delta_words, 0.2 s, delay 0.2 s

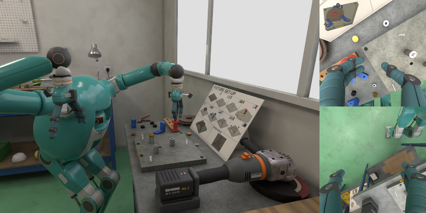R -326 248 667, 0 100 0, 26 0 97, 126, tips 0 -75 146, 12 74 147, -12 74 147. L 86 326 1001, 2 100 1, -34 2 -94, 38, tips 0 28 145, 12 -27 147, -12 -27 146. Base. Camera 455, 0 26 97, 100 1 0

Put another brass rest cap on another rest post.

L right 60 down 36 away 45 tipnear 1 ccw 13 tipleft 1 close 1t500500500i500500500m500500500 B500500500
